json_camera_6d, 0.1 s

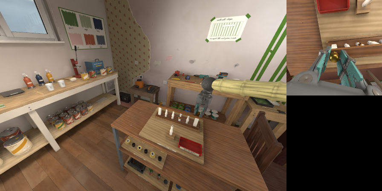R 421 129 719, 0 88 47, -62 -37 69, 29. Camera 1407, 0 -88 -47
{"arm": {"position": [0.421, 0.129, 0.719], "rotation": [-0.782, 0.291, -0.551, -0.623, -0.371, 0.688], "gripper": 0.029}}

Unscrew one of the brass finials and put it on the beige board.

{"arm": {"position": [0.421, 0.130, 0.719], "rotation": [-0.926, 0.175, -0.336, -0.379, -0.440, 0.814], "gripper": 0.035}}
